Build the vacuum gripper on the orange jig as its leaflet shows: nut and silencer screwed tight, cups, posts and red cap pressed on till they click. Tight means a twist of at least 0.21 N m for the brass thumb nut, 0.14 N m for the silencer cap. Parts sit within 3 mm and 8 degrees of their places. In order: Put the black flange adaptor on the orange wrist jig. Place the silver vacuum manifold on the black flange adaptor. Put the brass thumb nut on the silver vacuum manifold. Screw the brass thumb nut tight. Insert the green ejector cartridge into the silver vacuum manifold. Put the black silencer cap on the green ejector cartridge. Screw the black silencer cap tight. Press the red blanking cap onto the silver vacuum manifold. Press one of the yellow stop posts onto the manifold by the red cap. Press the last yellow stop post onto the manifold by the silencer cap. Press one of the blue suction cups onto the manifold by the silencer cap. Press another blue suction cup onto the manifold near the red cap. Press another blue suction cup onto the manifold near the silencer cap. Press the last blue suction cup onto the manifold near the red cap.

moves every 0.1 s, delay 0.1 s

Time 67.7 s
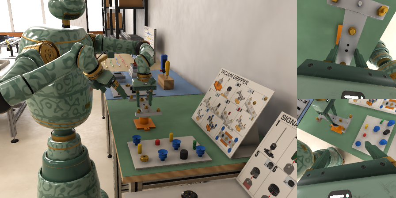C518 R466575513543576548574500433110e382560456 L494608569499600499402499481048e493549642

L499503500
L499503500
L499503501
L499503501
L499503500
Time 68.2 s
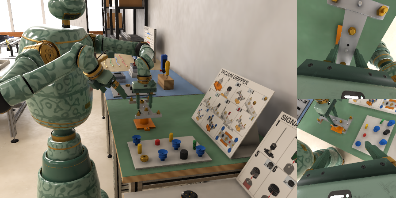C518 R466575513543576548574500433110e382560456 L494610569499600499402499481048e493551642

L499503500
hold
hold
L499501500500500499516
L499500500
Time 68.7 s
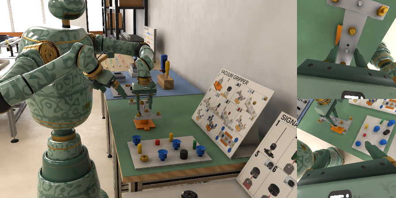C518 R465575513543576548574500433110e382560456 L494611569499600499402499481049e492552642

L500499500
L500497501
hold
hold
hold
L500487504
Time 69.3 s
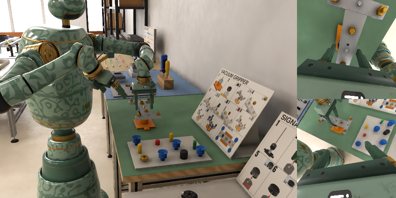C518 R465575513543576548574500433110e382560456 L494611569500600499402500481064e493551642

L501475510499499500500
L503472522496497498500
L504475533492495496500
L505476538489494494500
L506477539488493494500e490502557
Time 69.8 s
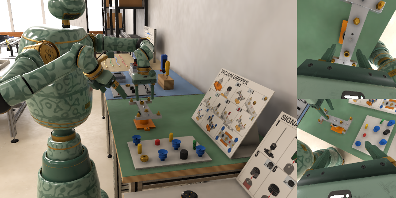C518 R465575513543576548574500433110e382561456 L496599580505599490403502475064e492546661

L507479538488493494500
L507480539488493494500
L508479539487493495500
L509479540487493495500
L509479540487493495500
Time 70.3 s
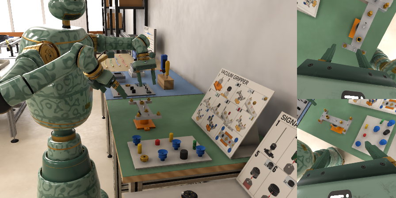C518 R465575513543576548574500433110e382561456 L500588599517594470407505463064e484548687

L508480540487493496500
L505480540486494496500
L502481539487494496500
L500483536489495497500
L500487531492497498500
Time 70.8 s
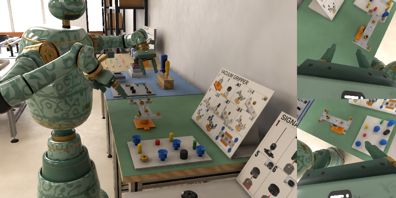C518 R465575513543576548574500433110e382561456 L503576623530581449413501450064e455546717

L501494523495498499500
L502501514
L501503506500500500500
hold
hold
